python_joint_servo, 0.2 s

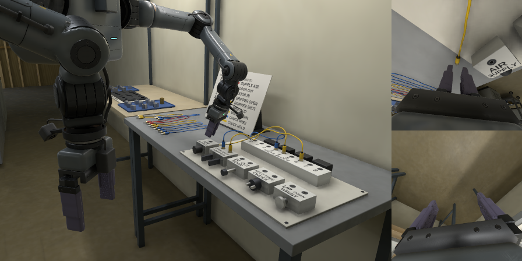R joints -35 97 9 136 -67 -15 136, 261 -383 157, 0 0 -100, 0 100 0, 94. L joints 86 54 -125 98 -72 1 -65, 337 395 63, -33 11 -94, -31 -95 0, 22. Torso joints 575. Base. Camera 549 -805 456, -21 93 -30, 97 23 1
right.servo_j([-0.618, 1.689, 0.160, 2.376, -1.172, -0.255, 2.371])
right.gripper.move(0.094)
left.servo_j([1.508, 0.944, -2.180, 1.711, -1.249, 0.026, -1.134])
left.gripper.move(0.022)
torso.move(0.575)
base.move(0.000, 0.000, 0.000)

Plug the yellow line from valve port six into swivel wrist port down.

right.servo_j([-0.618, 1.688, 0.159, 2.377, -1.172, -0.256, 2.371])
left.servo_j([1.493, 0.993, -2.178, 1.749, -1.186, -0.029, -1.137])
